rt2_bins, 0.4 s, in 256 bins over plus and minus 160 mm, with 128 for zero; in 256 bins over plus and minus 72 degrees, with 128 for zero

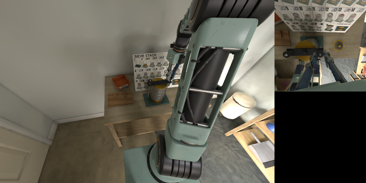R 464 -183 236, 0 0 -100, 25 -97 0, 25. Base. Head -10 50. Camera -4 122 692, 63 -11 -77, -17 -98 0

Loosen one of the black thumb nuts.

0 128 128 128 128 128 158 225 128 128 128 128 128
